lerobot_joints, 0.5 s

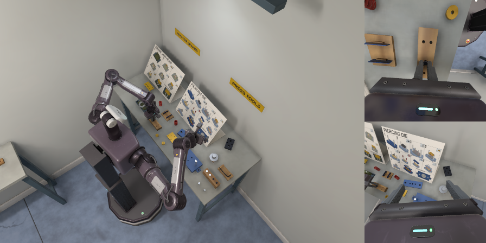R joints 42 109 -3 132 -67 20 -58, 438 -312 1208, 65 20 -73, 29 -96 0, 110. L joints 107 35 -120 112 -66 6 -114, 429 136 891, 0 -1 -100, -99 16 0, 10. Torso joints 720. Base. Camera -188 -745 2591, 38 35 -85, 69 -72 1
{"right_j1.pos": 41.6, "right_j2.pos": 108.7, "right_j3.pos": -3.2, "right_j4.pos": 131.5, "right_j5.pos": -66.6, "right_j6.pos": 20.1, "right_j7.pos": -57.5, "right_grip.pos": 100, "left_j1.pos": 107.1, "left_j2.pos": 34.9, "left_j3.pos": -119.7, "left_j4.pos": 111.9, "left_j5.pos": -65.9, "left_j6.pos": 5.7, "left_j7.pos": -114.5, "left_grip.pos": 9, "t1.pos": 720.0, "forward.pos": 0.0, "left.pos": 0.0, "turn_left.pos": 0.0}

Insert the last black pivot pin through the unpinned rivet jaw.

{"right_j1.pos": 41.7, "right_j2.pos": 108.7, "right_j3.pos": -3.3, "right_j4.pos": 131.6, "right_j5.pos": -66.6, "right_j6.pos": 20.1, "right_j7.pos": -57.5, "right_grip.pos": 100, "left_j1.pos": 113.4, "left_j2.pos": 37.3, "left_j3.pos": -116.6, "left_j4.pos": 114.2, "left_j5.pos": -70.8, "left_j6.pos": 11.9, "left_j7.pos": -114.5, "left_grip.pos": 0, "t1.pos": 720.3, "forward.pos": 0.0, "left.pos": 0.0, "turn_left.pos": 0.0}
